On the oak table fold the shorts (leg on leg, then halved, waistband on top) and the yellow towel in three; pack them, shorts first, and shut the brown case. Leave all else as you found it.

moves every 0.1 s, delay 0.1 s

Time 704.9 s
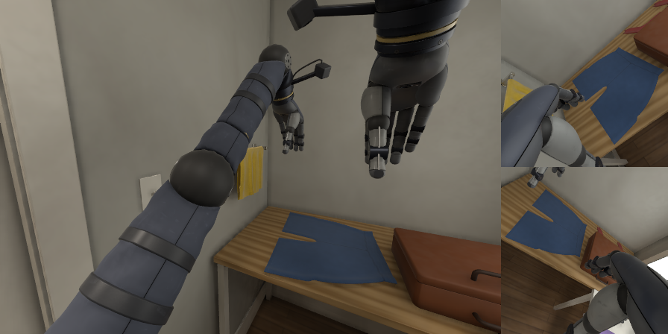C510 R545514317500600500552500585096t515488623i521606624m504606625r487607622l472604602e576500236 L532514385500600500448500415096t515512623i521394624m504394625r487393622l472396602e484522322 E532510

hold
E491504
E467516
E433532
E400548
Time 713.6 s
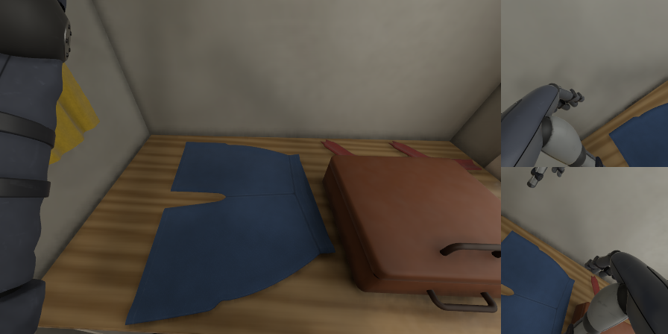C544 R502501326500600500509500600096t515488623i521606624m504606625r487607622l472604602e565487267 L460502382500600500491500400096t515512623i521394624m504394625r487393622l472396602e444509304 E506543

R505508507t500502501i500498501m500497500r500497500l500498501 L498509503i500501500r500503500l500502501
R509515515500499500500t500509502i500495501m500495500 L495519507500499500500t500491502i500505501m500505500
R513522522500498500500t500504501i500496501m500496500r500497500l500498501 L493526510t500496501i500504501m500504500r500504500l500502501
R517529527500498500500t500505501i500497501m500500501r500497500l500498501 L491534512499498500500t500497501m500499500l500502501
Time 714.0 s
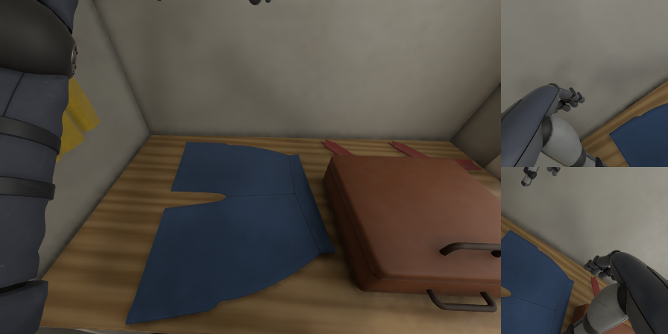C544 R506507332500600500507500600092t515494625i521601625m504602625r488603622l472602603e570489270 L458509384500600500492500400093t515506624i521399625m504397625r488397622l472398603e438518309 E506543

R519533529500498500500t500502500i500497500m500496500r500496500l500499500 L491537513t500498500i500503500m500504500r500504500l500501500
R519534529500498500500t500504501m500498500r500496500l500497502 L491539513500499500500t500495501i500502501m500502500r500504500l500503502
R519534528500498500500t500513502i500494501m500496500r500495500l500496502 L491539512500499499500t500486502i500506501m500505500r500505500l500504502
R518535528500498500500t500502500i500497500m500495500r500496500l500495503e517515512 L491539512500498499500t500497500i500504500m500505500r500504500
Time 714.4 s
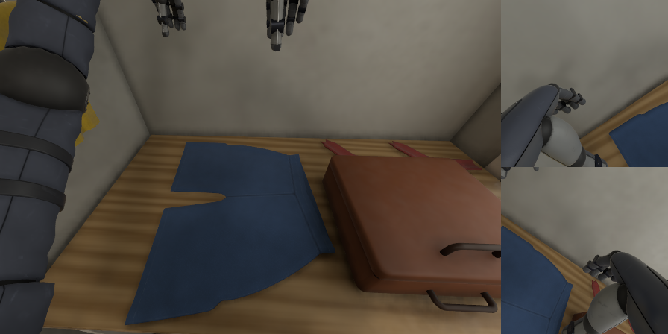C544 R513522344500600500504500600083t515500626i521597626m504600626r488598622l472599605e578496277 L454525389500600500494500400084t515500626i521402626m504400625r488402622l472401605e429533314 E506543

R517536527500498500500t500499499i500497500r500495500l500497501 L491539512500498500500t500500499i500502499r500505500
R517537526500497500500t500496498i500499499m500496500r500496500l500499500 L492539512i500501499m500505500l500502501
R517537526t500500499i500498499m500495500r500495500l500499501 L492539512500499500500t500499499i500503500m500505500r500505500l500505502
R516537525501498500500t500503500i500497500r500496500l501496502 L492539512500498500500t500497500i500505500m500505500
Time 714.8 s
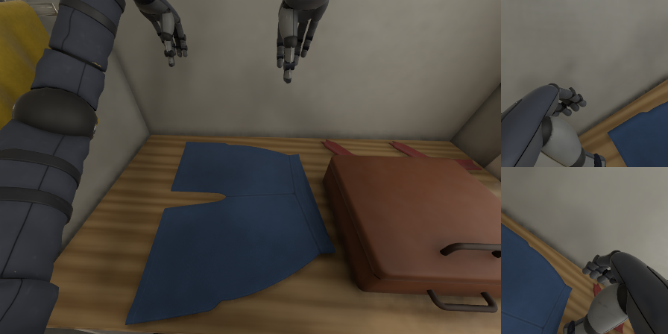C544 R521537356500600499501501600078t515500624i521593625m504593626r488592622l472596606e584503283 L450542395500600500496500400078t515500625i521407625m504406625r488407621l472405607e424546316 E506543

R515537524501498500500t500505500i500495500m500495500r500495500l501493503 L492539512500498500500t500496500i500505500m500505500r500505500l501506502e488525499
R514538523500498500500i500495500m500495500r500496500 L492539511500498500500t500495500i500504500m500505500e489523499
R514538522500498500500t500504500i500496500m500495500r500495500l500496501 L492540511i500505500m500505500r500505500l500505501e490524498
R513539522500498500500t500504500i500495500m500495500r500496500l500496500 L493540511500499499500t500496500i500505500m500505500r500504500
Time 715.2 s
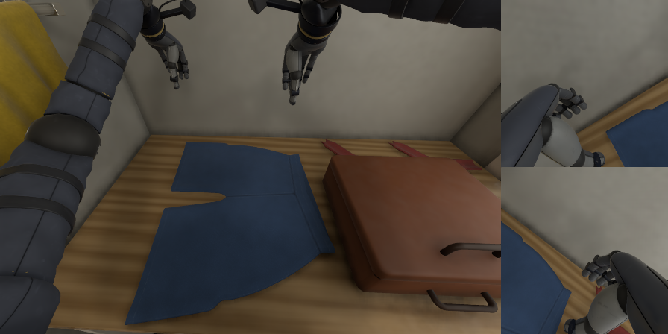C544 R527553366500600500498500600067t515505625i521587625m504587626r488587622l473589609e589511288 L447558400500600500499500400066t515494624i521413626m504413625r488413621l473412609e420556316 E506543

R513540521500498500500t500504500i500495500m500495500r500495500l500496500 L493540511500498499500t500496500i500504500m500505500r500505500l500505500
R513540520501498500500t500504500i500495500m500495500r500496500l500496500 L493539511500498500500t500496500i500504500m500505500r500504500l500503500
R512539519501498500500t500504500i500496500e505518509 L494539511t500496500i500504500r500503500l500502500
R511540518t500504500i500498500e502518510 L494540510500499500500t500499500i500501500m500501500l500501500
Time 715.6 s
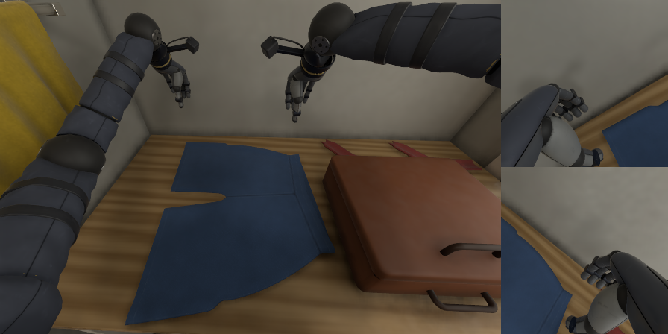C544 R532571375500600500495500600057t515510625i521581625m504581626r488581622l473583609e591520293 L444575404500600500501500400056t515490625i521418625m504419625r488418621l472416609e418566315 E506543

R510541518i500498500m500498500e501520511 L494540510t500490499i500505499m500503499
R510542518t500510499i500494499m500496499e501522511 L493540511t500498500i500501500m500501500
R510543517t500502500i500499500m500499500e500522510 L495540511t500494500i500504500m500502500
R509544516t500499500i500502500m500501500e498523510 L495541509t500503500i500499500m500499500
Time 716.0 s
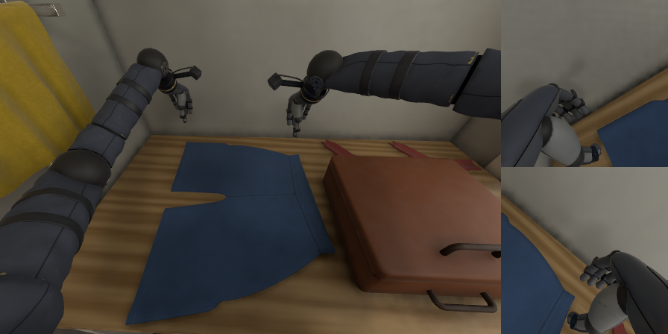C544 R536589382500600500494500600046t515517624i521577625m504578625r488581622l473583609e591529298 L441593409500600500502500400049t515485624i521421625m504420625r488419622l473417609e417573314 E506543

R508544515e497524510 L495540509m500499500
R508544515e497526510 L495540509i500498500
R508544514e496526510 L496540509t500501500
R507541512e495523508 L497537508
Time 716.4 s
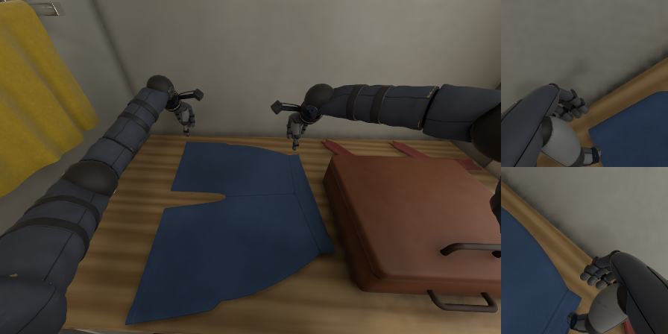C544 R540608389500600500494500600052t515514624i521580625m504580625r488581622l473583609e590540302 L439610413500600500502500400052t515487624i521420625m504420625r488419622l473417609e419580313 E506543

R506535510e494520507 L497531507
R504525507 L497521505
R503515503 L498513502
R501506501 L500506501
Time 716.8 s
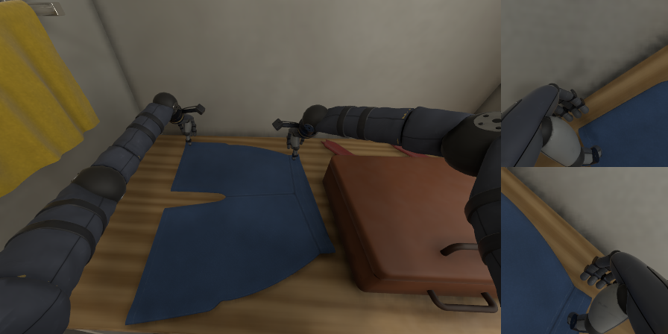C544 R542619392500600500494500600052t515513624i521580625m504580625r488581622l473583609e588547304 L438620415500600500502500400052t515487624i521420625m504420625r488419622l473417609e421582313 E506543

R500502500
hold
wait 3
R500505500500499501500 L500504499
R500511500 L500509499
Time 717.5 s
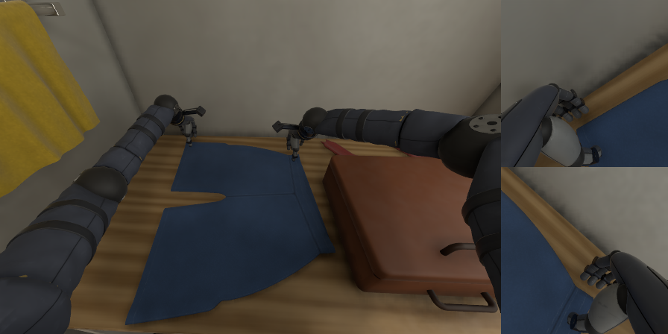C544 R541620392500600500494500600052t515513624i521580625m504580625r488581622l473583609e587548305 L438621415500600500502500400052t515487624i521420625m504420625r488419622l473417609e422583313 E506543

R501514500 L499511500
R500512501 L500510500500499501500
R500507501 L500507500
R500502500
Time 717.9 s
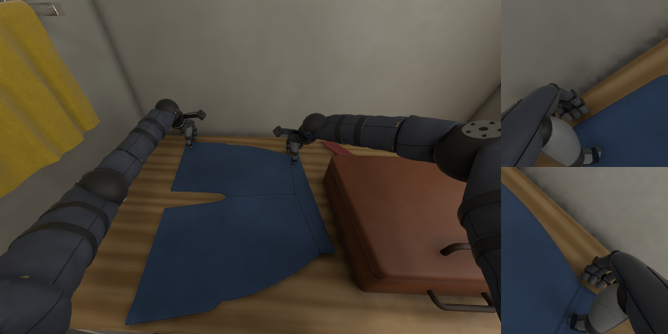C544 R542625392500600500494500600052t515513624i521580625m504580625r488581622l473583609e587550305 L438625415499600500502500400052t515487624i521420625m504420625r488419622l473417609e422584313 E506543

hold
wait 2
R500500500
R500501500 L500501499
L500502499
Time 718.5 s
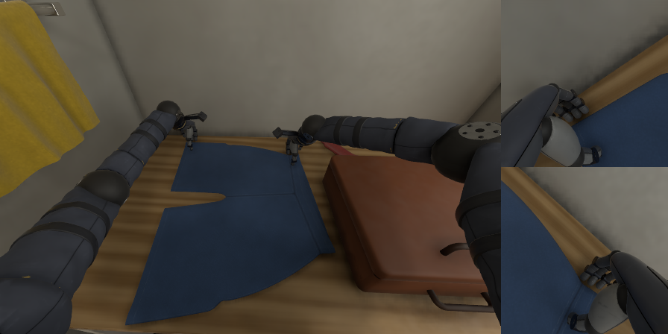C544 R542625392500600500494500600052t515513624i521580625m504580625r488581622l473583609e587551305 L438625415499600500503500400052t515487624i521420625m504420625r488419622l473417609e422584313 E506543

R500501500
R500501500 L500501500
L500501500
R500501500
R500502500 L500502500
hold
Lt499500500
R500501500
